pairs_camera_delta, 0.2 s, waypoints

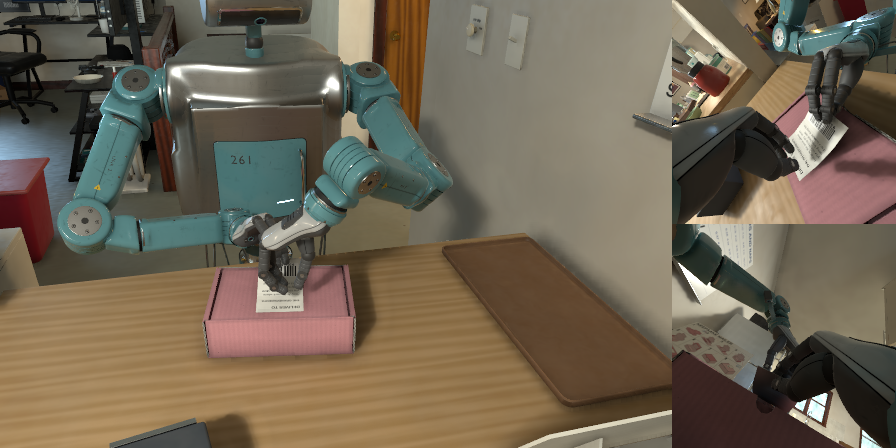R -98 65 909, 47 69 -55, 9 -66 -75, 0, tips 16 42 123, 23 52 125, 7 51 124. L -73 92 832, 3 88 47, 100 -6 4, 9, tips 15 -35 125, 21 -58 125, 4 -58 126. Base. Camera 593, 1 -88 -47

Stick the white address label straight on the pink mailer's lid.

R: position x=+0 y=+0 z=+0 thumb thumb_x=+0 thumb_y=+19 thumb_z=-8 index index_x=-2 index_y=-12 index_z=-5 middle middle_x=-2 middle_y=-8 middle_z=-4 | L: position x=-18 y=+5 z=+16 rotation rx=+0.1 ry=+0.0 rz=+0.1 grip=-1 thumb thumb_x=+0 thumb_y=+0 thumb_z=+0 index index_x=+0 index_y=+0 index_z=+0 middle middle_x=+0 middle_y=+0 middle_z=+0
